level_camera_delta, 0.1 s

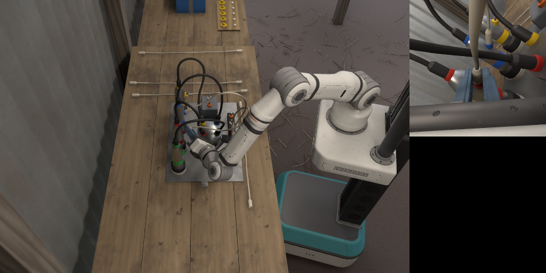R -56 1080 911, -50 5 86, 56 78 28, 14. Base. Camera 2057, 0 77 63, 100 0 0

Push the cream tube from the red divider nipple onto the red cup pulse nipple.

R499501500499499500515 B500500500
